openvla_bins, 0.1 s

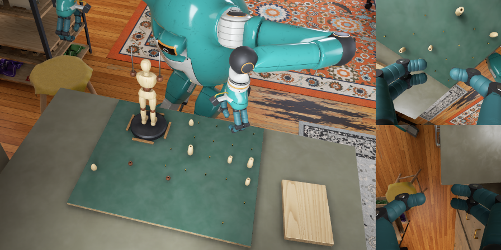R -395 -310 1226, -5 67 74, -21 72 -66, 35, tips 0 -27 129, 12 26 131, -12 25 131. L 129 -8 1086, -6 68 73, -39 -69 61, 32, tips 0 25 130, 12 -24 131, -12 -24 131. Base. Camera 990, 5 -66 -75

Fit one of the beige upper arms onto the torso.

128 128 128 128 128 128 71 128 128 128 128 128 128 128 128 128 139 141 134 130 119 119 65 128 128 128 128 128 128 128 128 128 128 128 128
